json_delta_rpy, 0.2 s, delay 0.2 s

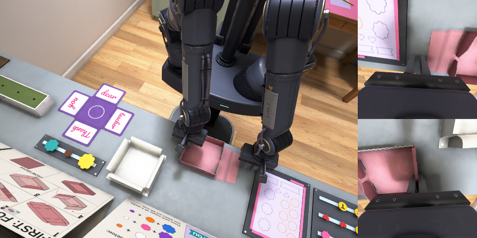R 359 -24 17, 0 0 -100, 1 -100 0, 6. L 357 218 31, 0 6 -100, 1 -100 -6, 14. Base. Camera 694 9 745, -50 -12 -86, -36 93 9

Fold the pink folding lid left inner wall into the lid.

{"right": {"grip": 0.00}, "left": {"position": {"x": 0.0, "y": 1.0, "z": -8.1}, "rotation": {"roll": 0.5, "pitch": -0.1, "yaw": 0.0}, "grip": 0.32}}
